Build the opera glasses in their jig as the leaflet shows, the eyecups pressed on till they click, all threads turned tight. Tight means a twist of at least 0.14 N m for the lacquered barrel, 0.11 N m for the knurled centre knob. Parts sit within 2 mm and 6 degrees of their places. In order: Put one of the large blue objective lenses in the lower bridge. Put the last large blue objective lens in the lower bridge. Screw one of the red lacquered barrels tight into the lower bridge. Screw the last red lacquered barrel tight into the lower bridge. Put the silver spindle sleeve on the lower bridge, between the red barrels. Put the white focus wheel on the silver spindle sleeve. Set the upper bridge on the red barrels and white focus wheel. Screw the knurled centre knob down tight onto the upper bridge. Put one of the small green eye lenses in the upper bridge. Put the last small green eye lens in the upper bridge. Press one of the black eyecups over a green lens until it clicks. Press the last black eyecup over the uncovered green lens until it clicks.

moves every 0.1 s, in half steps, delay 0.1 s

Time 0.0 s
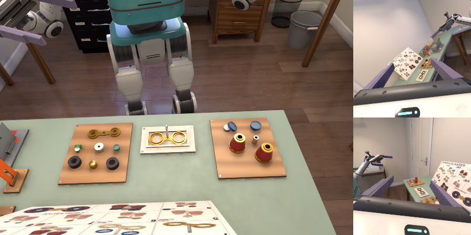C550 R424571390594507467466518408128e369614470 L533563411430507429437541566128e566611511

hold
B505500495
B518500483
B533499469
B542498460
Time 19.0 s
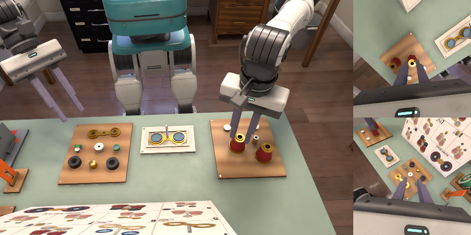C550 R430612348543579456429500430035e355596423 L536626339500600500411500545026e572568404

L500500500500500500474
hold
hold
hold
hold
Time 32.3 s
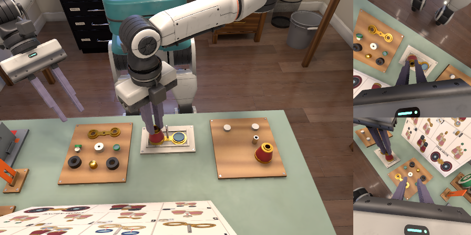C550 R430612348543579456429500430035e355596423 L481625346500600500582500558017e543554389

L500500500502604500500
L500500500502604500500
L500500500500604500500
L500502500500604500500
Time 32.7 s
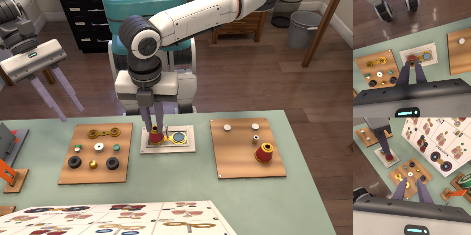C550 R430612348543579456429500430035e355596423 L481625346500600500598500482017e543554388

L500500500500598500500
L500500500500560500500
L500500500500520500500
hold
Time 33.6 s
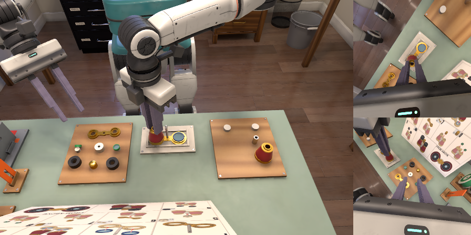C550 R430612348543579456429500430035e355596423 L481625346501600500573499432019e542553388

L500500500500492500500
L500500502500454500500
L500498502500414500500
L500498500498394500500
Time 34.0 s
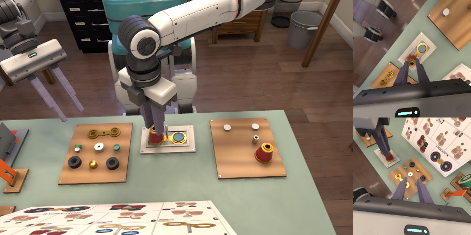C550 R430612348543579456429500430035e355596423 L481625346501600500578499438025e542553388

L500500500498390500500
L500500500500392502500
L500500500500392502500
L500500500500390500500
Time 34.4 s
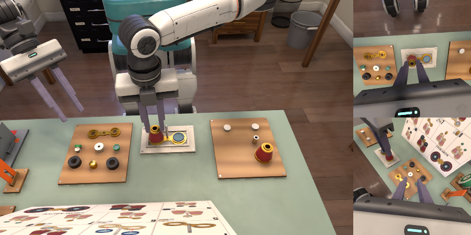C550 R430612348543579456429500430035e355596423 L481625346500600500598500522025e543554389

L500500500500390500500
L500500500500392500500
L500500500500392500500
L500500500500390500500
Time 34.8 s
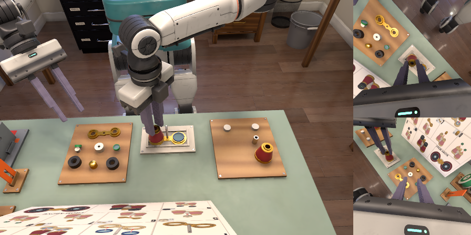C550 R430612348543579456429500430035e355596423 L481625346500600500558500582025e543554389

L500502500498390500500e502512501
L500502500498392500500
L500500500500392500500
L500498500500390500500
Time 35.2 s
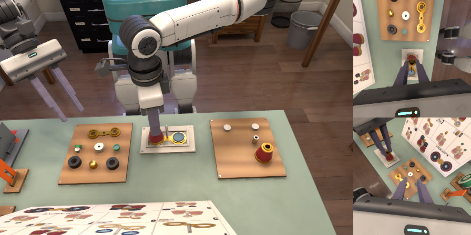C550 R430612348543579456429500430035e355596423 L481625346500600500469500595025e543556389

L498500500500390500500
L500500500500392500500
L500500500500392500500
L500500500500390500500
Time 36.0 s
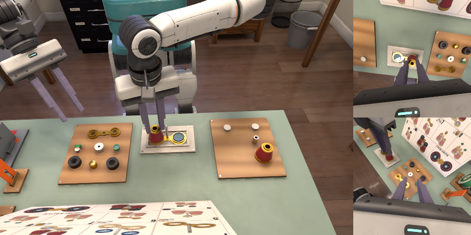C550 R430612348543579456429500430035e355596423 L481625346500600500409500459025e542558389

L500500500500390500500
L500502500500390500500
L500502500500396500500
L500502500500422500500
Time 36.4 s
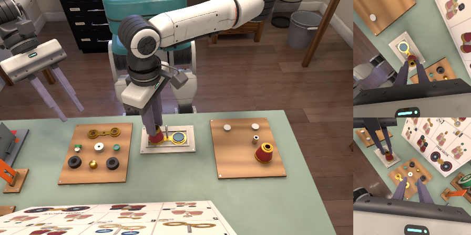C550 R430612348543579456429500430035e355596423 L481625346501600500469500405025e542560389

L500500500500452500500
L500500500500476500500
hold
hold
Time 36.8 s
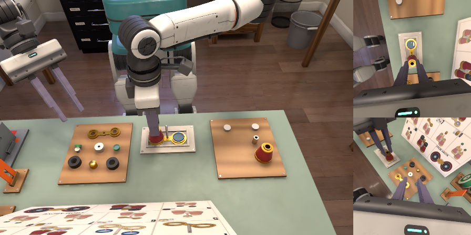C550 R430612348543579456429500430035e355596423 L481625346500600500510500401025e542561389

L500500500500500500474
hold
hold
hold
hold
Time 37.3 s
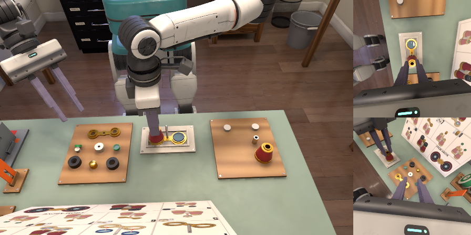C550 R430612348543579456429500430035e355596423 L481625346500600500511500401023e542561389

hold
L502500500500508500500
L502500500500544500500
L500500500500584500500
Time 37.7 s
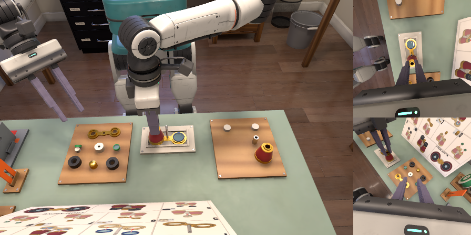C550 R430612348543579456429500430035e355596423 L481625346500600500509500400017e542561389

L500500500500602500500
L500500500500604500500
L500500500500604500500
L500500500500604500500
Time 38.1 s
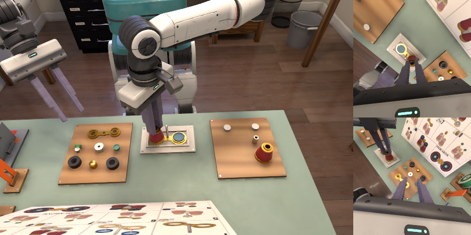C550 R430612348543579456429500430035e355596423 L481625346500600500434500425017e542559389

L500500500500604500500
L500500500500604500500
L500500500500604500500
L500500500500604500500
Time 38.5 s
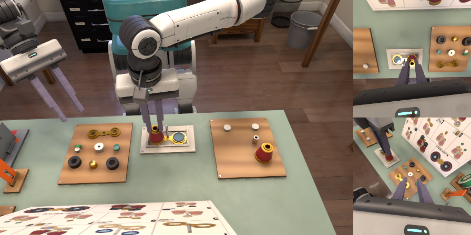C550 R430612348543579456429500430035e355596423 L481625346500600500400500495017e543558389

L500500500500604500500
L500500500500604500500
L500500500500604500500
L500500500500604498500
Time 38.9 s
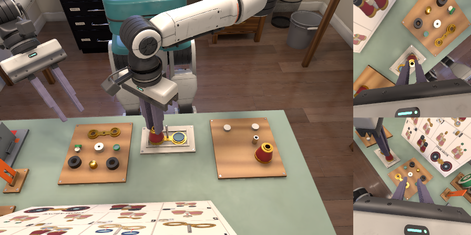C550 R430612348543579456429500430035e355596423 L481625346500600500420500560017e543557389

L500500500500604498500
L500500498502604500500
L500500498502604500500
L500500500500604500500
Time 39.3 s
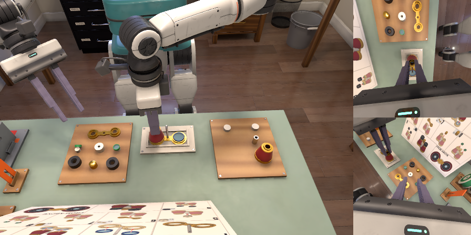C550 R430612348543579456429500430035e355596423 L481625346500600500486500599017e543555389

L500500500500604500500
L500500500500604500500
L500500500500604500500
L500500500500604500500
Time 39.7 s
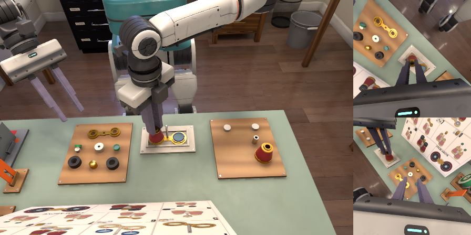C550 R430612348543579456429500430035e355596423 L481625346500600500569500573017e543555389

L500500500500604498500
L500500500500604498500
L500500500500604500500
L500500500502604500500
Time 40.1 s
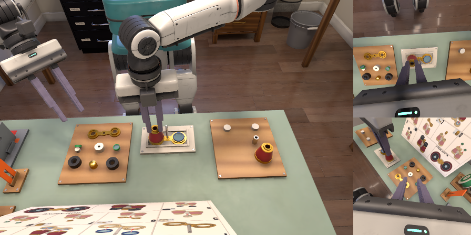C550 R430612348543579456429500430035e355596423 L481625346500600500600500502017e543554389

L500500500500604498500
L500500500500596498500
L502500500500560500500
hold
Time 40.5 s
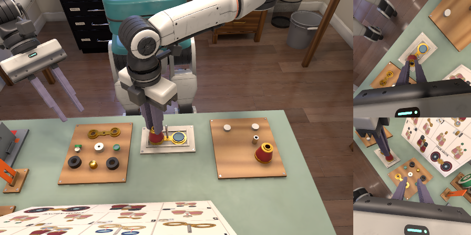C550 R430612348543579456429500430035e355596423 L481625347501600500579499439017e542553388

hold
hold
L500500500500500500510
L500500500500500500508
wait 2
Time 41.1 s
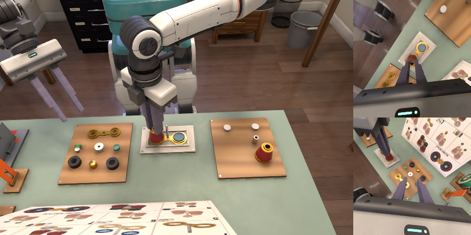C550 R430612348543579456429500430035e355596423 L481625346500600500574500432019e543553389

hold
hold
L500500500500476500500
L500498500500432500500
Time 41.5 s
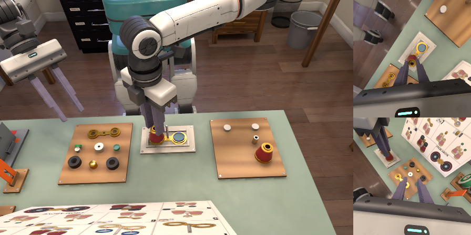C550 R430612348543579456429500430035e355596423 L481625346500600500575500434025e543553389

L500498500500402500500
L498500500500392500500
L498500500500390500500
L500500500500390500500
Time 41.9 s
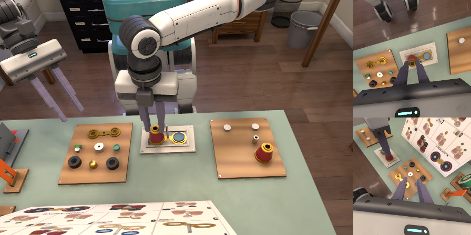C550 R430612348543579456429500430035e355596423 L481625346500600500600500501025e543553388

L500500500500392500500
L500500500500392500500
L500500500498390500500
L500500500498390500500
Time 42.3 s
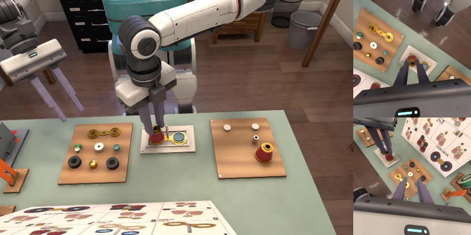C550 R430612348543579456429500430035e355596423 L481625346501600500566500575025e542554388

L502500500500392500500
L502500500500392500500
L500500500500390500500e498512500
L498500500500390500500
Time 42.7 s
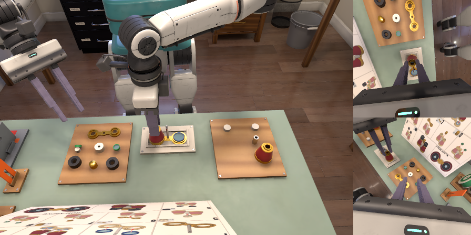C550 R430612348543579456429500430035e355596423 L481625346501600500489500599025e543555389

L498500500498392500500
L500500500498392500500
L502500500500390500500
L500500500500390500500
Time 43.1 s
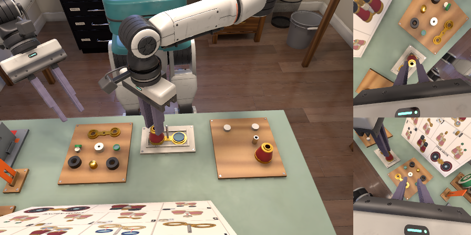C550 R430612348543579456429500430035e355596423 L481625346500600500426501567025e543557389

L498500500500392500500
L500500500500392500500
L502500500498392500500
L500500500498390500500
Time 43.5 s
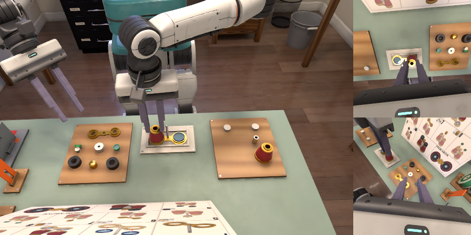C550 R430612348543579456429500430035e355596423 L481625346500600500401500490025e542558389

L500500500500390500500
L500500500500392500500
L500502500500392500500
L500502500500390500500
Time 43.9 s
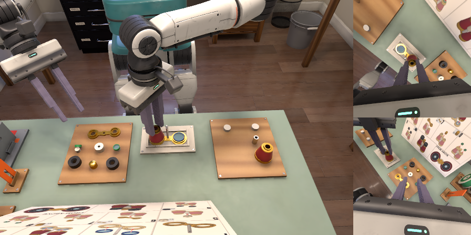C550 R430612348543579456429500430035e355596423 L481625346500600500449500414025e543559389

L500502500500406500500
L500500500500436500500
L500500500500466500500
L500502500500486500500
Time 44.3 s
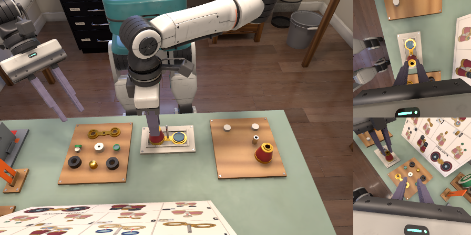C550 R430612348543579456429500430035e355596423 L481625346500600500508500400025e542561389

hold
L500500500
L500500500500502500474
hold
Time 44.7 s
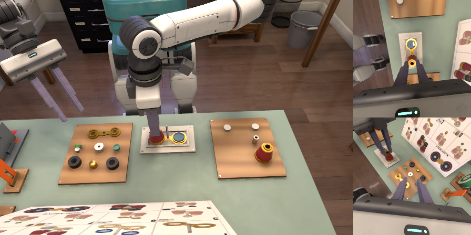C550 R430612348543579456429500430035e355596423 L481625346500600500511500401025e542561389

hold
hold
hold
hold
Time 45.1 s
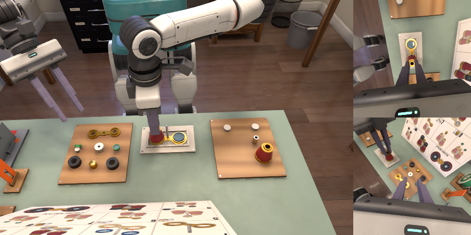C550 R430612348543579456429500430035e355596423 L481625346500600500510500401017e542561389

L500500500500522500500
L500500500500564500500
L500500500500594500500
L500500500500602500500
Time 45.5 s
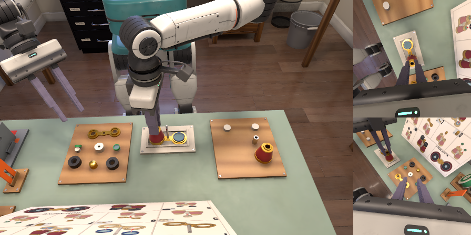C550 R430612348543579456429500430035e355596423 L481625346500600500478500402017e542561389

L500500500500602498500
L500500500500602498500
L500500498500602500500
L500500498502602500500
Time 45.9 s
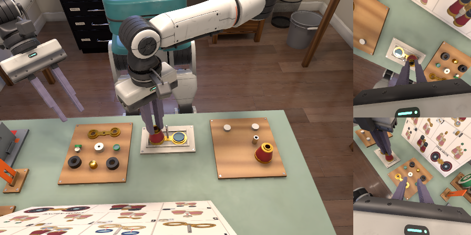C550 R430612348543579456429500430035e355596423 L481625347501600500416500446017e542559389

L500500500500602500500
L500500500500602500500
L500500500500602500500
L500500500500602500500
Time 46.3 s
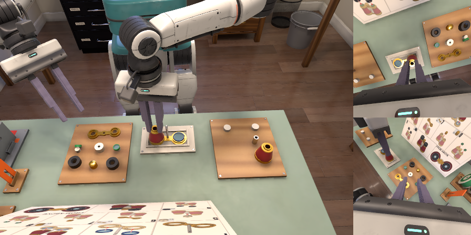C550 R430612348543579456429500430035e355596423 L481625346500600500402500521017e543557389

L500500500500602500500
L500500500500602500500
L500500498500602500500
L500500498500604500500
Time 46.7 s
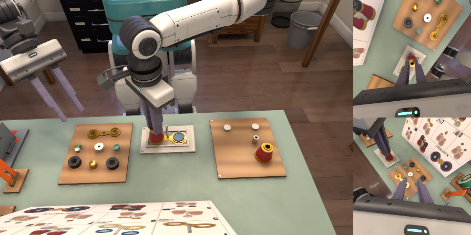C550 R430612348543579456429500430035e355596423 L481625347500600500444500583017e543556389

L500500498500604500500
L502500500500604500500
L501500498500604500500
L500502498500604500500
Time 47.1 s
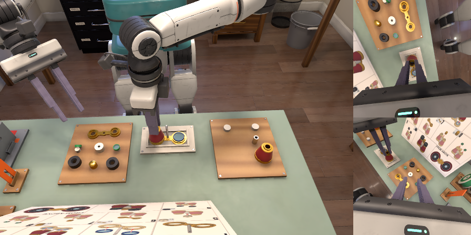C550 R430612348543579456429500430035e355596423 L481625347500600501519499598018e543555389

L500502498498580500500
L500502500498540499500
hold
L500502498500502500500
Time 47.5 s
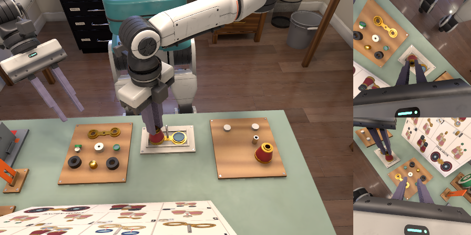C550 R430612348543579456429500430035e355596423 L481625347501600500561500579017e542555389

hold
hold
L500502498498500500510
L500502498498500500508
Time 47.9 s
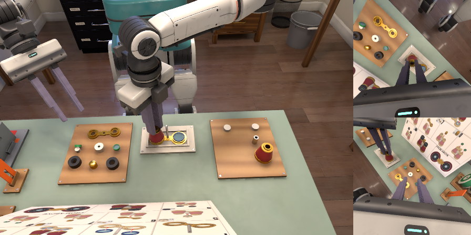C550 R430612348543579456429500430035e355596423 L481625346501600500561499579017e542554388

hold
hold
hold
hold
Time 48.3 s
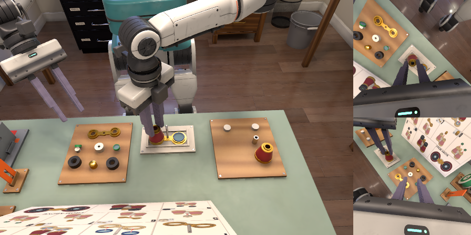C550 R430612348543579456429500430035e355596423 L481625346500600500561500579026e542555389

L500492502
L502476501
L514460497500492500500
L531452493500480500500
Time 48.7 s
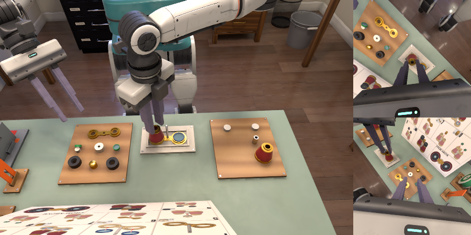C550 R430612348543579456429500430035e355596423 L481622346501600500560500580025e543553389

L555460489500466500500
L580478483500452500500
L596494480500442502500
L600500479502438501500
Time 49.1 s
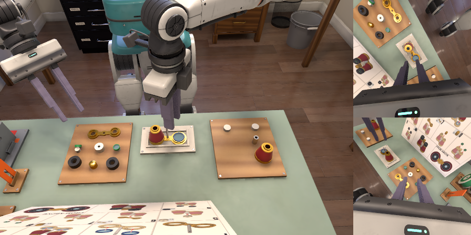C550 R430612348543579456429500430035e355596423 L495615343500600499534501594025e552549390

L600500479502438500500
L599500477500438498500
L601500477500438498500
L602500479500438500500
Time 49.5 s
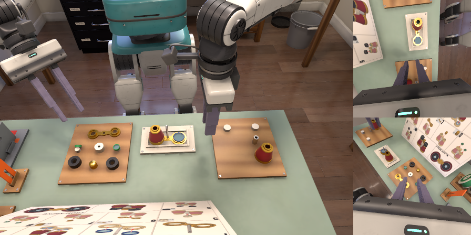C550 R430612348543579456429500430035e355596423 L515615339500600500492500600025e564550396

L600500479500438500500
L600500479500438500500
L594500480500442498500
L582500483500450498500
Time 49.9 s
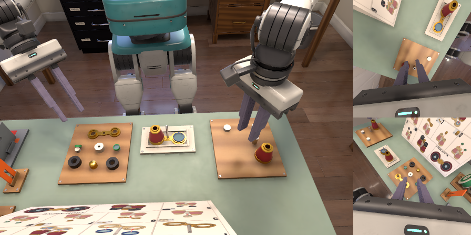C550 R430612348543579456429500430035e355596423 L540615334500600500442499581025e573550401

L560506486500464498500
L533514492498480499500
L514516497498492499500
L504508499500498500500
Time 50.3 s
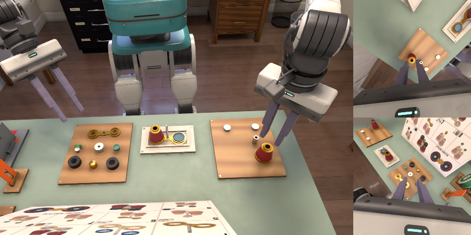C550 R430612348543579456429500430035e355596423 L551617331500600500424500565025e575550403

hold
L498500499500500500500
hold
hold
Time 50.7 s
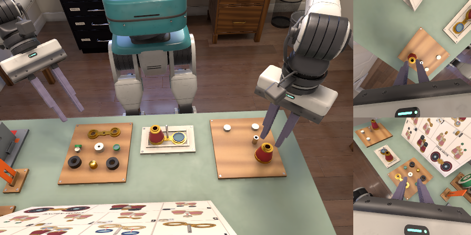C550 R430612348543579456429500430035e355596423 L551617331500600500424500565025e575551403

L500510500
L500522500
L500532500
L500532502
